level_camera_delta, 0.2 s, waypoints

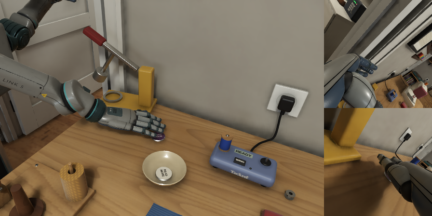R -66 496 558, 24 97 10, 96 -25 11, 25, tips 56 104 75, 27 140 92, 4 148 99, -18 141 93, -39 120 82. L -292 130 778, 59 16 -79, -78 -14 -61, 93, tips 15 10 122, 21 -103 119, 4 -105 123, -13 -106 119, -28 -102 98. Camera 1236, 3 57 82, 100 -5 0

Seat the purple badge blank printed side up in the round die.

R517485498501500504501t500500500i500500500m500501498r500501499l500500500 L500500501500500500500
